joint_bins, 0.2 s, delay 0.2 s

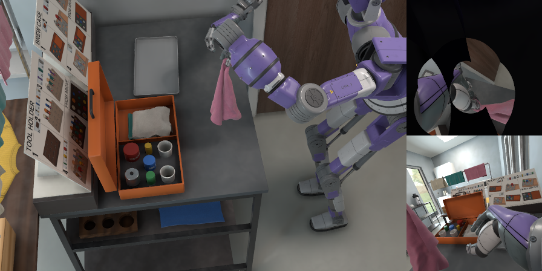R joints 83 73 -74 122 44 -20 90, 510 -142 1028, 18 76 -63, 98 -9 16, 30, tips 15 25 124, 21 69 125, 4 69 125, -12 70 122. L joints 123 32 -70 76 120 -96 -75, 510 77 1194, 24 -5 -97, 56 82 10, 0, tips 14 -41 125, 18 -51 126, 4 -50 125, -12 -47 121. Torso joints 449. Base. Camera 718 1292 2507, -6 -58 -81, -99 12 -2

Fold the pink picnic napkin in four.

107 125 144 129 105 130 154 78 128 128 128 128 128 128 128 128 128 128 128 128 125 131 129 128 133 133 147 0 128 128 128 128 128 128 128 128 128 128 128 128 128 128 128 128
